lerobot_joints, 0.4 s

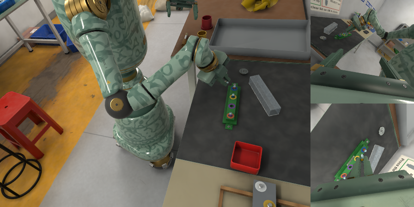R joints 22 45 -21 117 73 -94 -72, 488 -270 90, 47 20 -86, 59 65 48, 10. L joints 53 62 -75 132 121 -24 147, 334 48 199, 6 -96 -28, -94 -15 31, 110. Torso joints 347. Base. Camera 398 -884 682, -20 64 -74, 98 10 -18
{"right_j1.pos": 22.3, "right_j2.pos": 44.8, "right_j3.pos": -20.8, "right_j4.pos": 117.0, "right_j5.pos": 72.7, "right_j6.pos": -94.0, "right_j7.pos": -71.7, "right_grip.pos": 9, "left_j1.pos": 53.2, "left_j2.pos": 61.9, "left_j3.pos": -74.7, "left_j4.pos": 131.7, "left_j5.pos": 121.1, "left_j6.pos": -24.4, "left_j7.pos": 147.0, "left_grip.pos": 100, "t1.pos": 346.9, "forward.pos": 0.0, "left.pos": 0.0, "turn_left.pos": 0.0}

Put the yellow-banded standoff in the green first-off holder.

{"right_j1.pos": 16.4, "right_j2.pos": 46.2, "right_j3.pos": -20.1, "right_j4.pos": 121.2, "right_j5.pos": 56.3, "right_j6.pos": -86.8, "right_j7.pos": -82.7, "right_grip.pos": 6, "left_j1.pos": 53.3, "left_j2.pos": 61.9, "left_j3.pos": -74.8, "left_j4.pos": 131.7, "left_j5.pos": 120.9, "left_j6.pos": -24.4, "left_j7.pos": 147.1, "left_grip.pos": 100, "t1.pos": 346.6, "forward.pos": 0.1, "left.pos": -0.1, "turn_left.pos": 0.0}
